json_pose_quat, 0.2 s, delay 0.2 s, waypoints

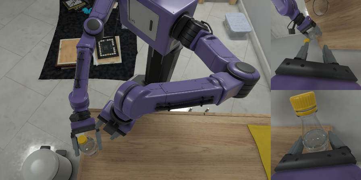R 670 260 109, 46 83 -31, 88 -48 0, 82. L 583 299 284, 35 -22 -91, -25 91 -32, 49. Camera 640 480 860, -35 -34 -87, -73 69 2
{"right": {"position": [0.670, 0.260, 0.109], "rotation": [0.301, -0.696, -0.412, -0.505], "gripper": 0.082}, "left": {"position": [0.583, 0.299, 0.284], "rotation": [0.161, -0.155, 0.964, -0.142], "gripper": 0.049}}

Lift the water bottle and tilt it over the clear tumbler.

{"right": {"position": [0.671, 0.261, 0.106], "rotation": [0.299, -0.697, -0.410, -0.506], "gripper": 0.070}, "left": {"position": [0.582, 0.300, 0.286], "rotation": [0.159, -0.161, 0.964, -0.140]}}
